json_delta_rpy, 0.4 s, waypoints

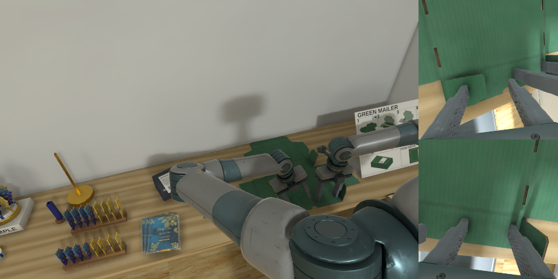R 512 -154 795, 0 0 -100, -1 -100 0, 70. L 513 -25 823, 0 -43 -90, -1 -90 43, 69. Base. Camera -53 408 1645, 79 -12 -60, -22 -97 -8

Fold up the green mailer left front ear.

{"right": {"position": {"x": 0.0, "y": -0.2, "z": -12.8}, "rotation": {"roll": -0.2, "pitch": 0.0, "yaw": -0.1}}, "left": {"position": {"x": 0.7, "y": 6.2, "z": 39.8}, "rotation": {"roll": 10.2, "pitch": 0.4, "yaw": 0.0}}, "base": {"forward": 0.0, "left": -0.1, "turn_left": 0.0}}
